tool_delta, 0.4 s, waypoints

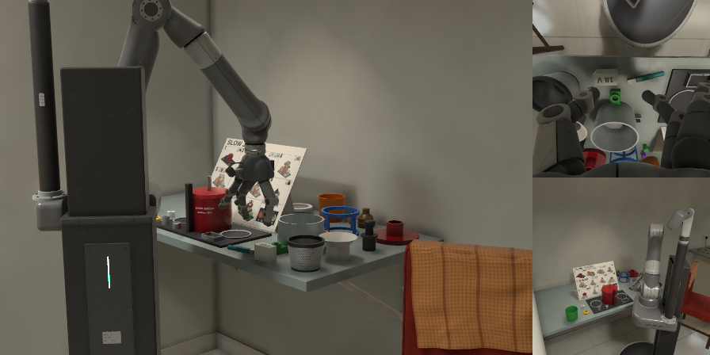R -33 452 1940, 0 100 2, -64 -1 77, 73, tips 0 -50 176, 30 123 159, 0 47 178, -30 125 157. Base. Camera 1317, 0 17 98, 100 1 0

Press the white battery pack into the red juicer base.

R499462534502502489501t500500500i500502498m500500500r500500500 B500500500
